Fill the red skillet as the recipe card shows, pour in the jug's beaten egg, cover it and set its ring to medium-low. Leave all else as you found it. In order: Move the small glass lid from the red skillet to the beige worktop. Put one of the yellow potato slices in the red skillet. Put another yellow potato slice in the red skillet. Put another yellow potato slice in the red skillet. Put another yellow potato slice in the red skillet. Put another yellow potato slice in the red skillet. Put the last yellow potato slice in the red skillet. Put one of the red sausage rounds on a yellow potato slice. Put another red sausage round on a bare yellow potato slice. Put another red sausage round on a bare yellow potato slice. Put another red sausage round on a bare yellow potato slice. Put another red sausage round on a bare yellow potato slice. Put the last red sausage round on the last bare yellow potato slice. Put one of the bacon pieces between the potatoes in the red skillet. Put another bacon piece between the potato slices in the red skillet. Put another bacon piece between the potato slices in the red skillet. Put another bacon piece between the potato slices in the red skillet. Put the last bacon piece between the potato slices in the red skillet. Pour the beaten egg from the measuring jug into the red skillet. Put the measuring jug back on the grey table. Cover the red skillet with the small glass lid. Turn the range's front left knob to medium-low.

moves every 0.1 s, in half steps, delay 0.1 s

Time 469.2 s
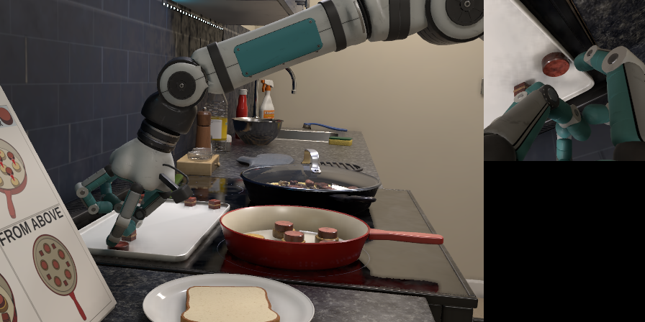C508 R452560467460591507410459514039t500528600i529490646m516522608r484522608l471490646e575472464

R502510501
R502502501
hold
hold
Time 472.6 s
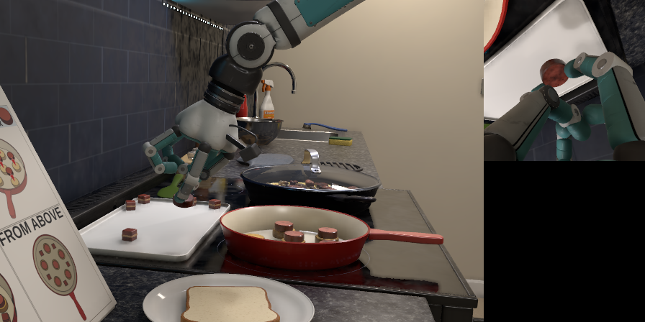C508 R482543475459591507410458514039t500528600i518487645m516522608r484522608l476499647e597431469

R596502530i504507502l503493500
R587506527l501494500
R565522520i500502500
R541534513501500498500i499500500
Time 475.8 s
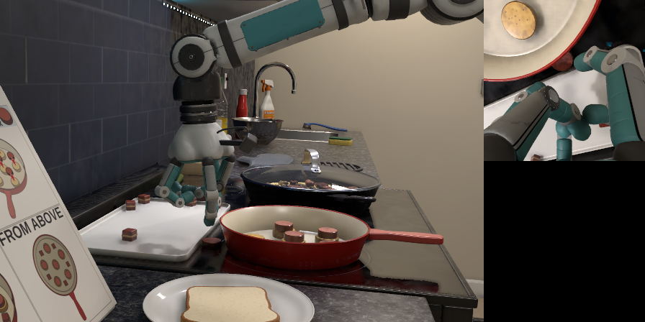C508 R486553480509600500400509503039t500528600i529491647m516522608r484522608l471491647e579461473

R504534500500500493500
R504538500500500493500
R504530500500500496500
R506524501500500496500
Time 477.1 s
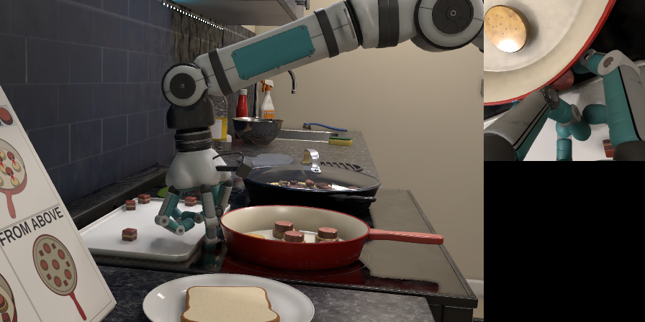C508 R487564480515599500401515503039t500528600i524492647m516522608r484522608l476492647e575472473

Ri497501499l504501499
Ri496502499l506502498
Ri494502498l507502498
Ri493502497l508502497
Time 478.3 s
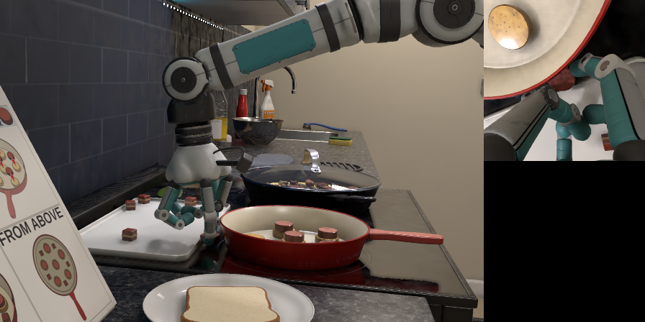C508 R487560480513599500401513503039t500528600i522494647m516522608r484522608l478494647e577466473

R495452501499500509500
R501454503500498504500
R511456502500496504500
R520460502501496503500
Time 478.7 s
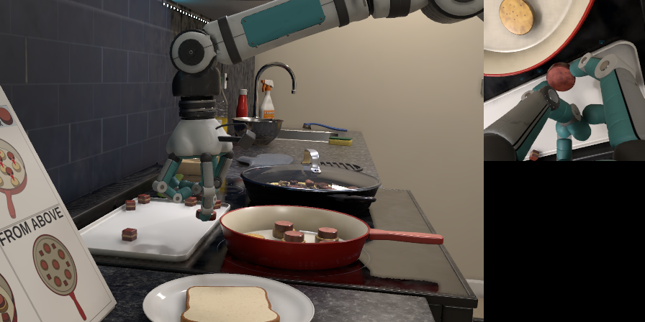C508 R485550480507600500400507502039t500528600i522494647m516522608r484522608l479494647e580457472

R535474505500492500500
R544490505498486499500
R548496506500484500500
R548498506501484498500
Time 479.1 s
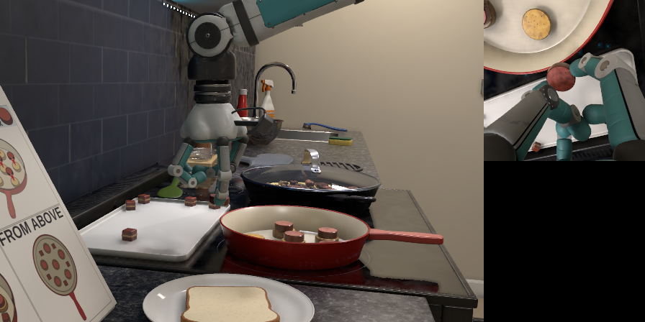C508 R493545481506600500400506494039t500528600i522494647m516522608r484522608l479494647e586446473

R548498506499484497500
R546502505499486497500
R536514506501490498500
R523526505
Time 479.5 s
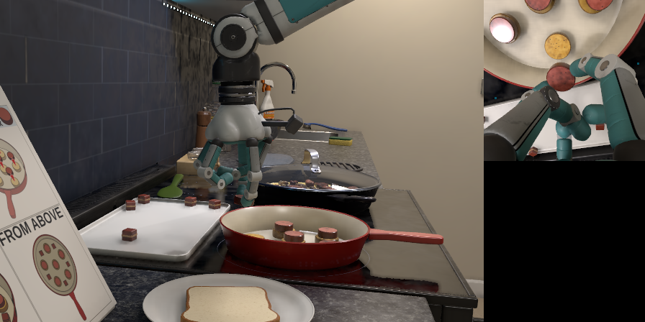C508 R503546481507600501402507483039t500528600i522494647m516522608r484522608l479494647e590439473

R512520503
R506506501
hold
hold
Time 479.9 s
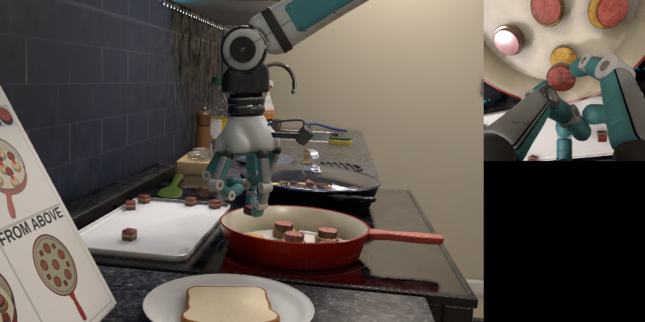C508 R505550482507600502402508482039t500528600i522494647m516522608r484522608l479494647e590439473

R502512501
R500528500499498502500
R500532500
R502526501
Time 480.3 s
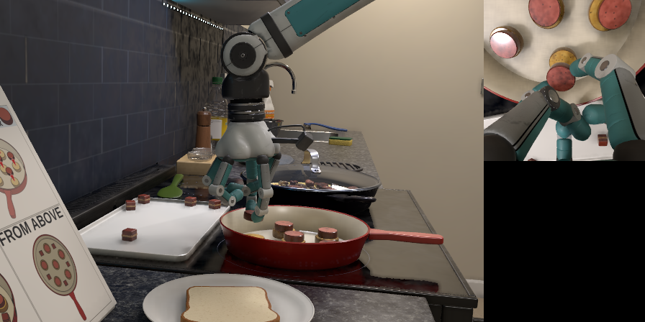C508 R505554481507600501402507481039t500528600i522494647m516522608r484522608l479494647e589442473

R503520502
R503516502
R503508502
hold
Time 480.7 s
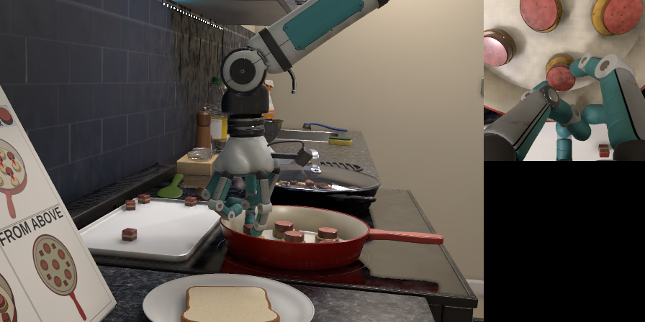C508 R505559481507600501402507481039t500528600i522494647m516522608r484522608l479494647e588443473

hold
hold
Ri507498500l492497500
Ri507498499l493498499
Ri507498499l493498499
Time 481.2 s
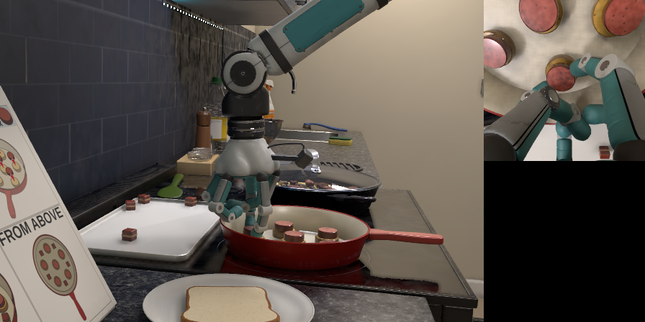C508 R505559481507600501402507481039t500528600i524493646m516522608r484522608l476493646e588443473

Ri506498500l494498500
Ri502499501l497498501
Ri500499501l500499501
hold
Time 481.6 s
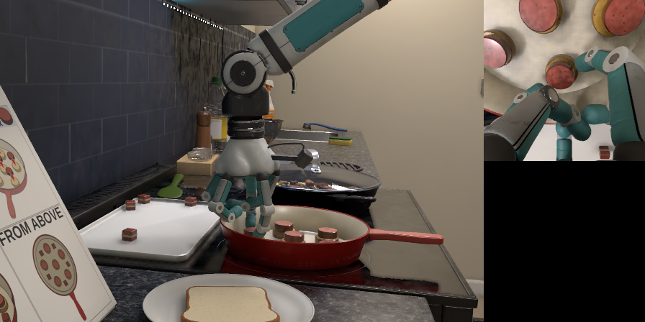C508 R505559481507600501402507481039t500528600i530491647m516522608r484522608l470491646e588443473

hold
hold
R501466503
R498434511499502502500
R490432536499506506500
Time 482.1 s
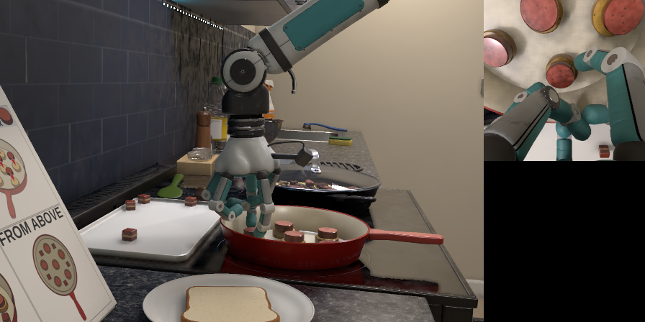C508 R505556481507600501402507481039t500528600i529491647m516522608r484522608l471491647e589442473

R478450564498512511500
R468472584498516515500
R463490592499518518500
R464500595499518518500
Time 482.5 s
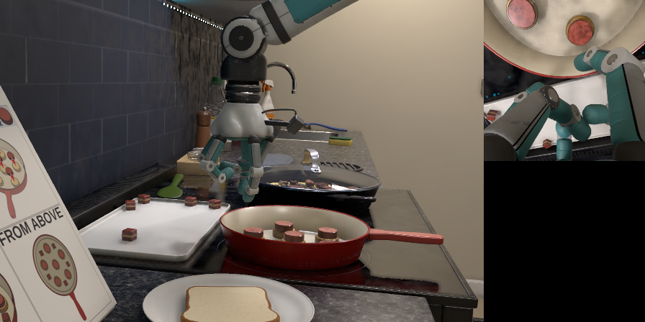C508 R498545496497600500400497491039t500528600i529491647m516522608r484522608l471491647e591440481

R464500595499518518500
R464498595500520519500
R465500596502520520500
R464502595502520520500
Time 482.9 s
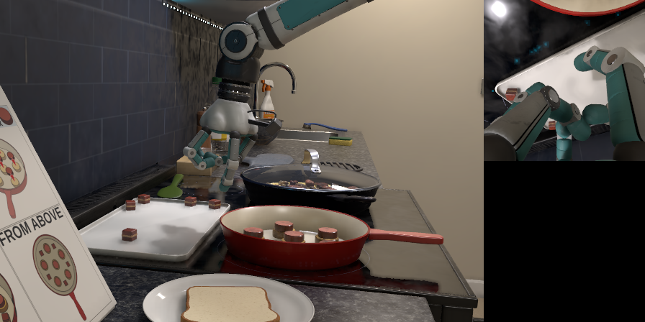C508 R489545517484599500401484506039t500528600i529491647m516522608r484522608l471491647e589446490

R465504593502520520500
R467512585504518516500
R470520577505514515500
R475524564503512514500
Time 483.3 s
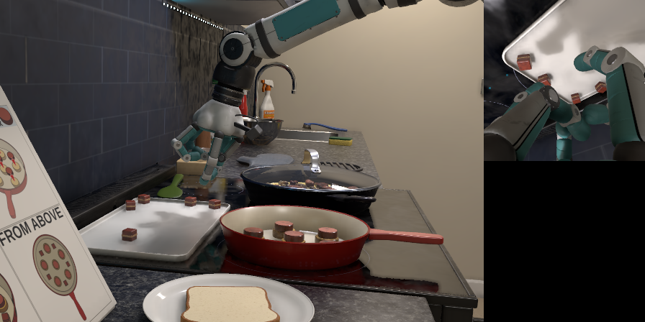C508 R480548537472596505406472519039t500528600i529491647m516522608r484522608l471491647e587456498

R481522551503510511500
R491514527
R499504509
hold
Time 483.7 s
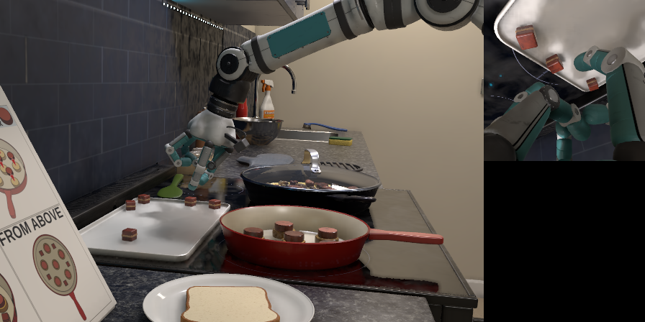C508 R476552547467594508409466523039t500528600i529491647m516522608r484522608l471491647e586462501

hold
hold
hold
R501498498
R502498497
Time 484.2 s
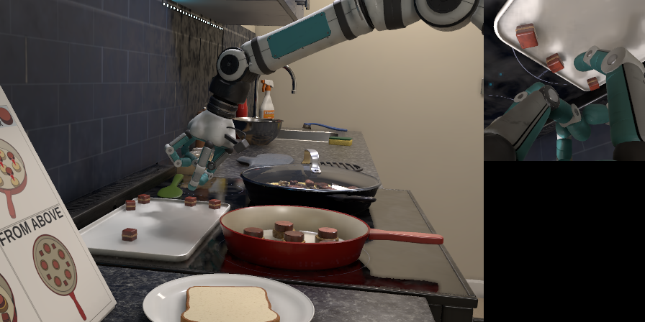C508 R476552547467594508409466523039t500528600i529491647m516522608r484522608l471491647e586461501

hold
hold
hold
Ri492503500l508502500
hold
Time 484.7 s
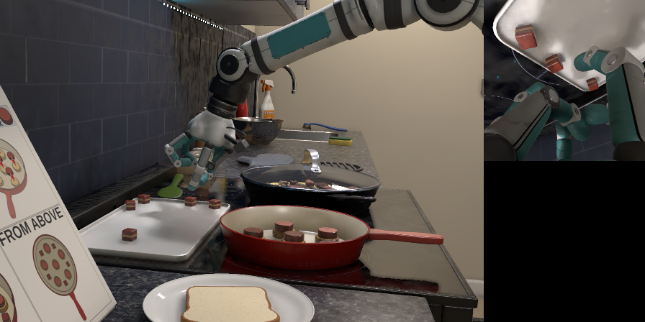C508 R476552546467594508409466523039t500528600i528491647m516522608r484522608l472491647e586461501

hold
hold
Ri499500500
hold
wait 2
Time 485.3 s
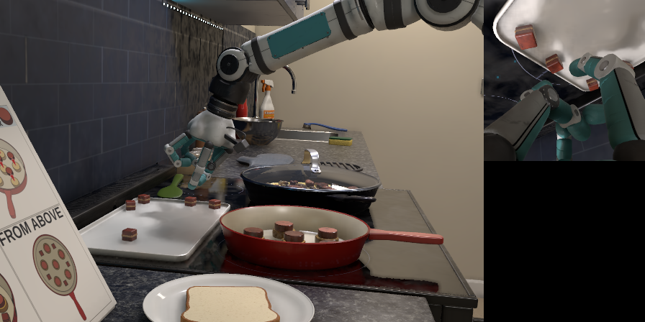C508 R476552546467594508409466523039t500528600i521493647m516522608r484522608l479493647e586461501

hold
R494512513
R488526523
R489534522
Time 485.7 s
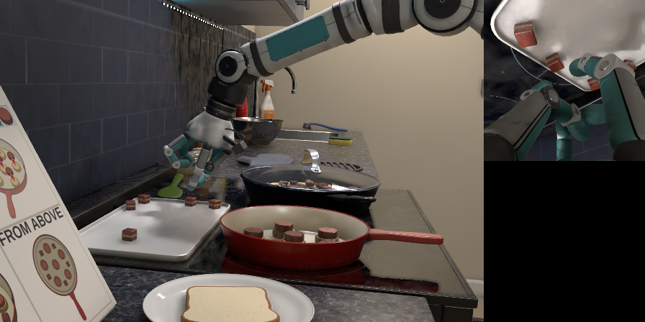C508 R475555549467594508409466523039t500528600i521493647m516522608r484522608l479493647e585467502

R494530513
R499526506
R502520501
R503510499
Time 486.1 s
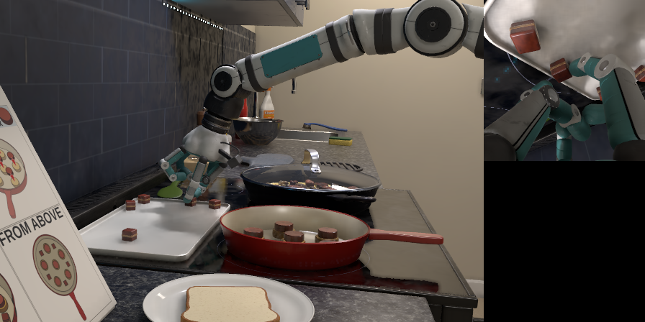C508 R474561551467594508409466523039t500528600i521493647m516522608r484522608l479493647e583474504

R503502499
hold
hold
Ri492502500l507503500
hold
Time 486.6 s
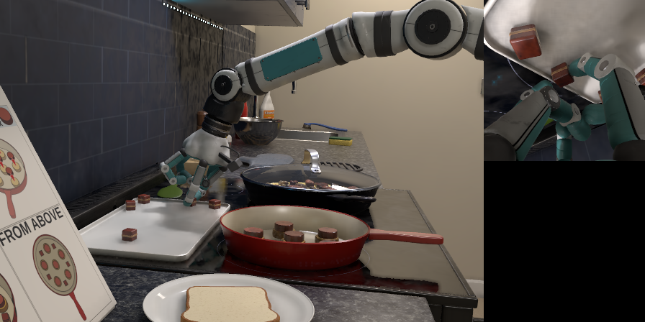C508 R474562551467594508409466523039t500528600i520493647m516522608r484522608l480493647e583474504

Rl507502500
Ri495502499l508502499
Ri493503497l510502498
Ri491504496l511502496
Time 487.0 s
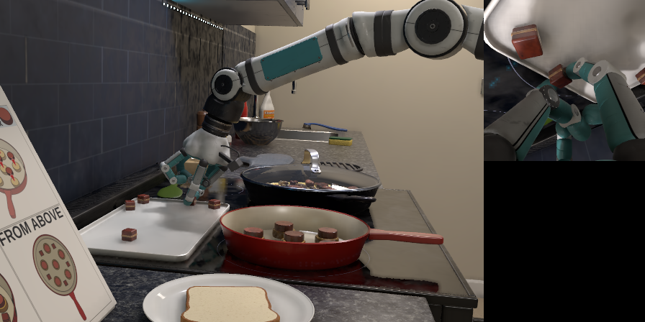C508 R474562551467594508409466523039t500528600i516495648m516522608r484522608l484496648e583474504

Ri489504494l513500494
Ri487503493l513498493
Ri485502492l511496494
Ri484501491l510494495
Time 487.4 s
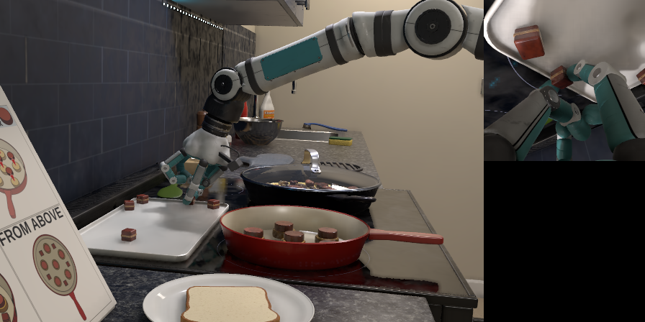C508 R474562551467594508409466523039t500528600i515497647m516522608r484522608l486497648e583474504

Ri483500491l509492495
Ri484500491l510492495
Rl512493494
Rl515495493
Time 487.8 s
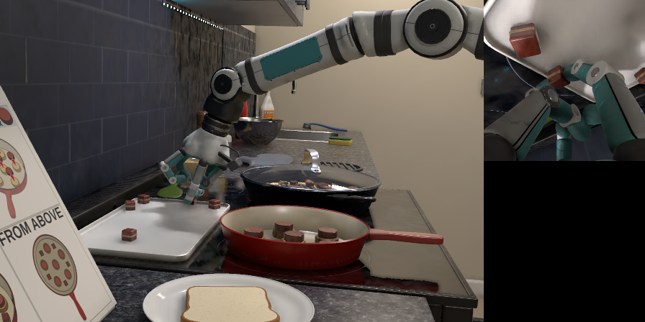C508 R474561551467594508409465523039t500528600i513494646m516522608r484522608l484493647e583474503

R503500499i486503492l517497492
R503478499
R503444499499504497500
R510418487499512495500
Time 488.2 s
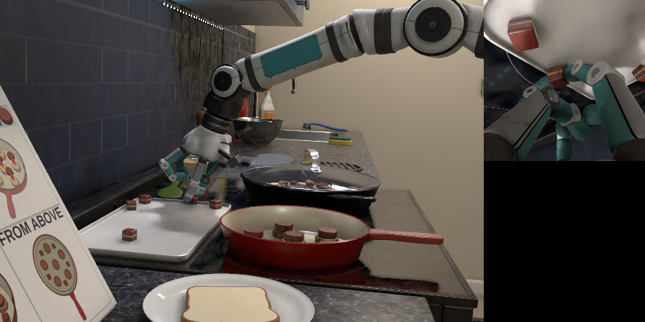C508 R474558551467594508409466524039t500528600i513496646m516522608r484522608l485489648e583473503

R521416466498520492500
R533438441496526491500
R546472420496530488500
R552494410496530488500
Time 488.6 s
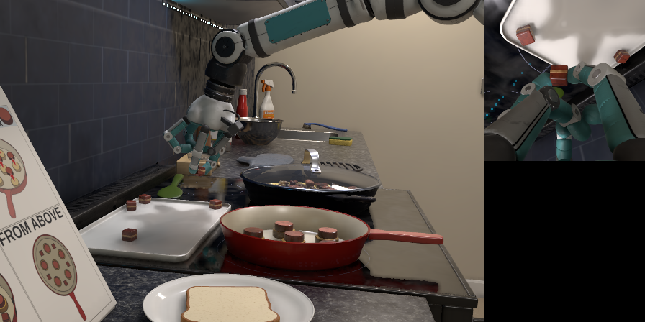C508 R481544539476596511413473542039t500528600i513498646m516522608r484522608l486485647e587454496

R552498406495532490500
R554498407493534489500
R553498408492534490500
R554500411492534490500
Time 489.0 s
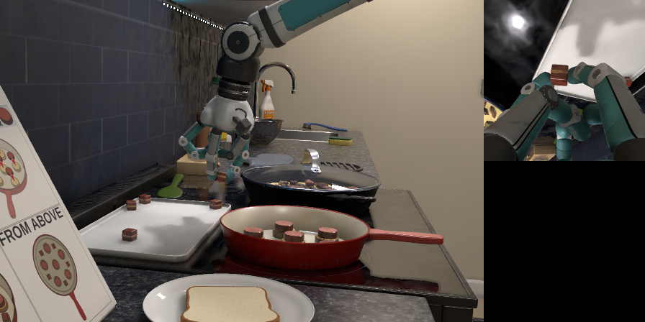C508 R492544518486598512425482564039t500528600i513498646m516522608r484522608l486485647e592441486

R555500409491536492500
R555500409492536493500
R554498411494534494500
R554498411495534497500
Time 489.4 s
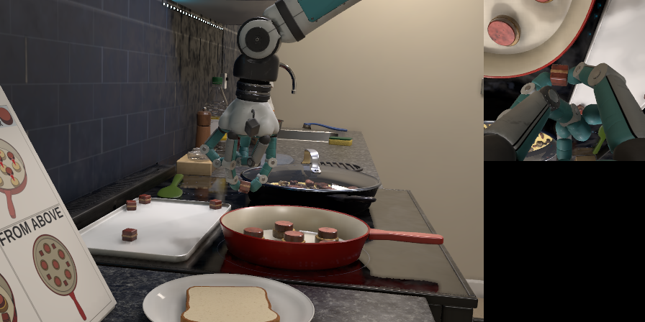C508 R504544498493599510445488582039t500528600i513498646m516522608r484522608l486485647e597432477

R554498411495534497500
R555498409495532497500
R557498410497530498500
R553500415497526498500
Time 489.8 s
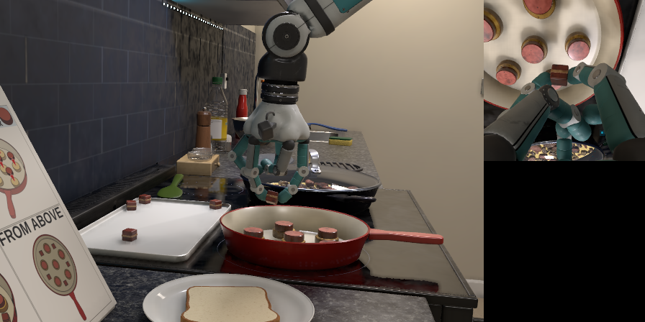C508 R515544480497600508464491593039t500528600i513498646m516522608r484522608l486485647e602427471

R548502421497524498500
R540516438498518499500
R528532458497512501500
R515528479497508501500
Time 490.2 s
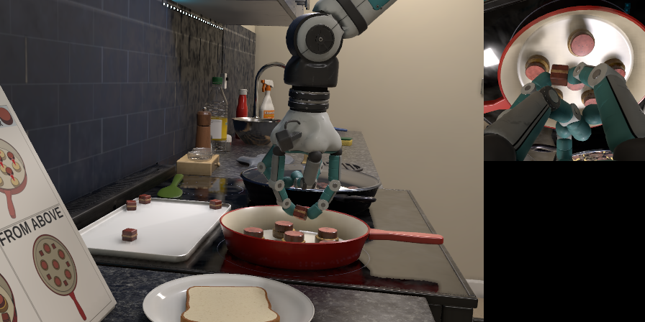C508 R525548463498600507480492598039t500528600i513499646m516522608r484522608l486485647e606423463

hold
hold
hold
hold
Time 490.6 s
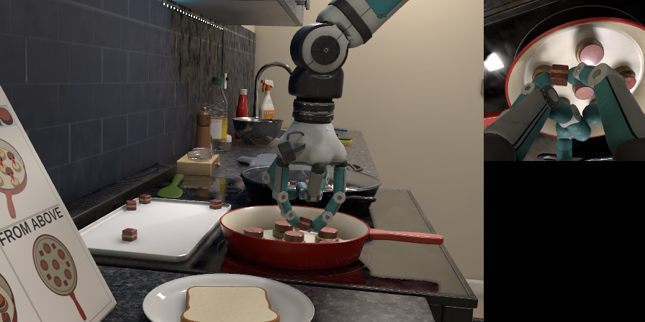C508 R525549462498600507482493598039t500528600i513499646m516522608r484522608l486485647e606423463

hold
R502498504
hold
hold
R503518499
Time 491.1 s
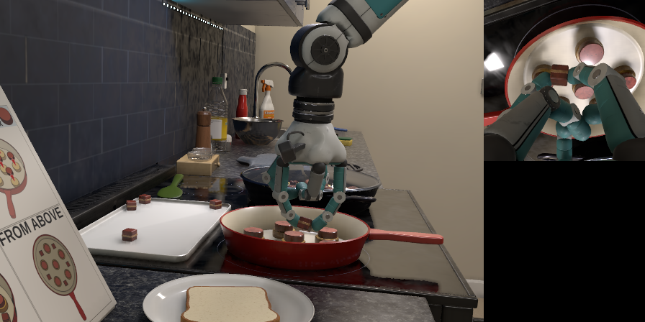C508 R525549462499600507482493598039t500528600i513499646m516522608r484522608l486485647e606423463

R504536498
R504540498
R502534501500498500500
R502528501
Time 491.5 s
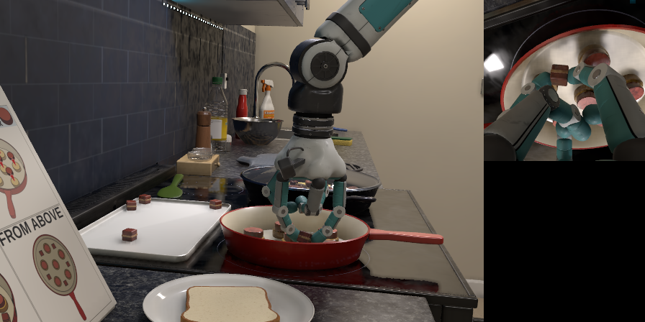C508 R525557461499600507481493598039t500528600i513499646m516522608r484522608l486485647e602427462

R502520501
R503510502
R503502502
hold
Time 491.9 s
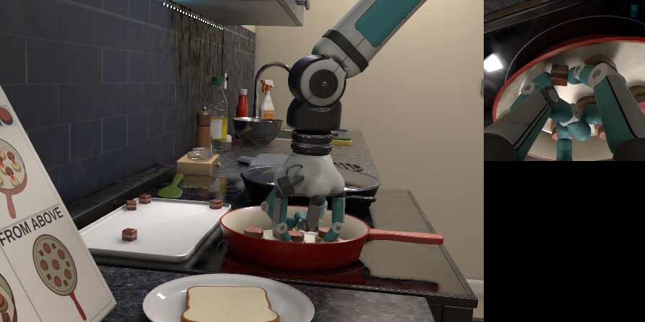C508 R525561461499600507481493598039t500528600i513499646m516522608r484522608l486485647e600428462

hold
Ri507498500l497499500
Rl495498500
Ri507497500l494498500
Ri507497500l496499500
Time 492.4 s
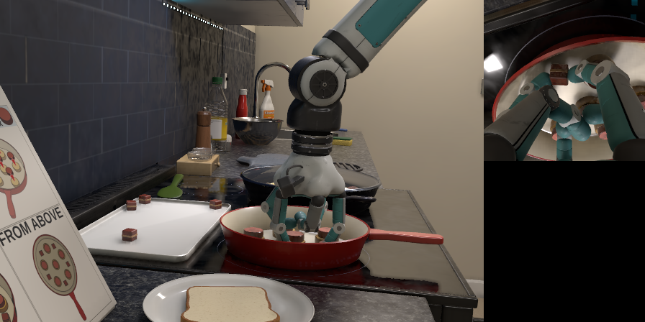C508 R525561461499600507481493598039t500528600i518497645m516522608r484522608l483484647e600428462

Ri505497500l498505500
Ri502498501l499507500
Ri499498501l499507500
Rl499505500
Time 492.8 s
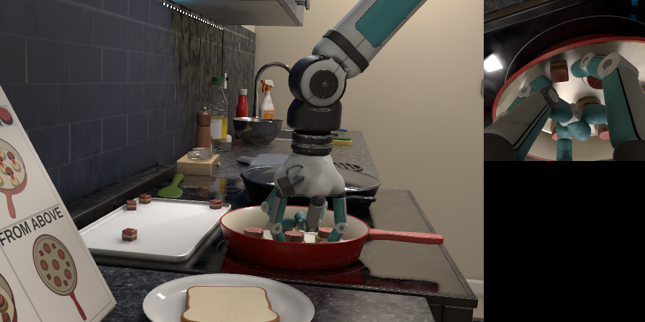C508 R525561461499600507481493598039t500528600i523494646m516522608r484522608l480489647e600428462

hold
hold
R502464501
R500430507500502500500
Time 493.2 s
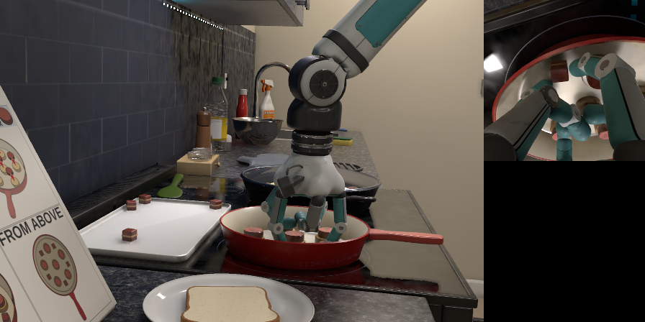C508 R525560461499600507481493598039t500528600i521493646m516522608r484522608l479492647e602427462

R493424531497512501500l500501499
R481436559497524501500
R467464581497530498500
R462488594497532498500
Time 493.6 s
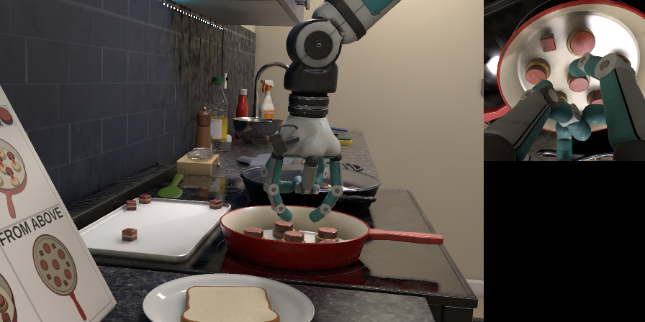C508 R522545470499600506493494600039t500528600i521493646m516522608r484522608l479493646e605424468

R461500600496534500500
R462500601496536502500
R465500600496538502500
R463500599495538501500
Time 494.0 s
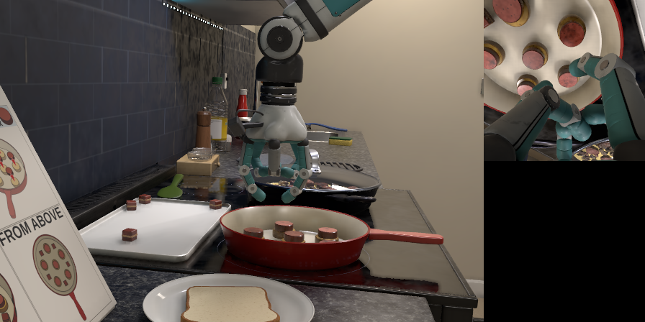C508 R513545492501600502520498598039t500528600i521493646m516522608r484522608l479493646e598431478

R462500601495538501500
R462500601495540504500
R463500599494540506500
R463502599494538506500
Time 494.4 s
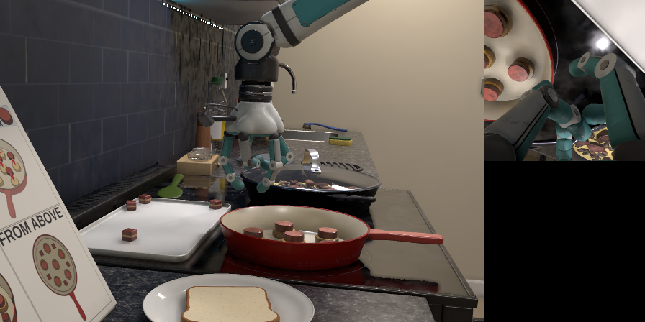C508 R504546514499600497549503587039t500528600i521493646m516522608r484522608l479493646e592442489

R463502599494536506500
R464504598493534508500
R466512591493532508500
R468520584496528507500
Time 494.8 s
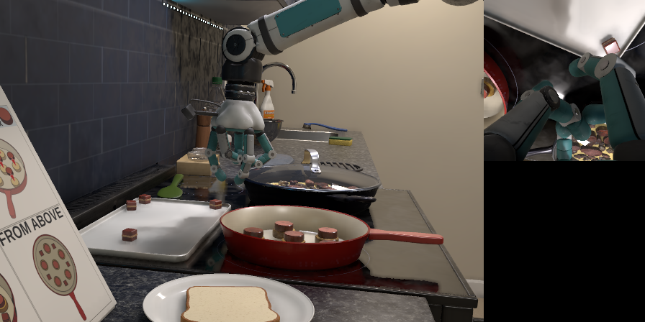C508 R495547536494600493571510570039t500528600i521493646m516522608r484522608l479493646e588458501

R474526571499522506500
R479526555499516506500
R489514530498510503500
hold
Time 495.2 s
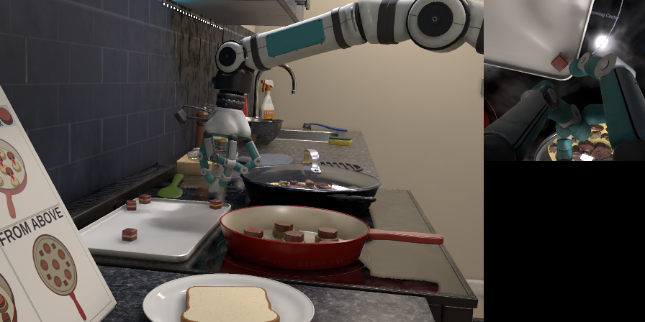C508 R489553550489599491580514558039t500528600i521493646m516522608r484522608l479493646e585476508

R503498499502500501500
hold
hold
hold
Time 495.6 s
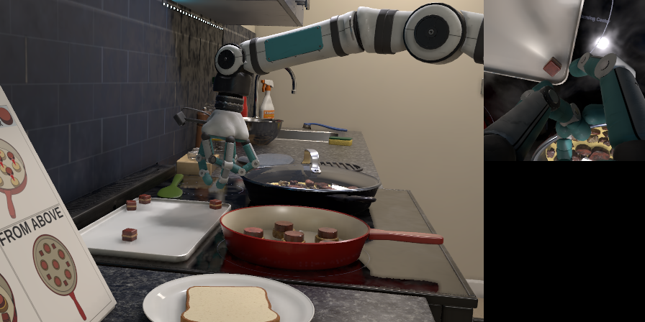C508 R489553551489599492581514558039t500528600i521493646m516522608r484522608l479493646e585476508

hold
R504498498
R505498496
hold
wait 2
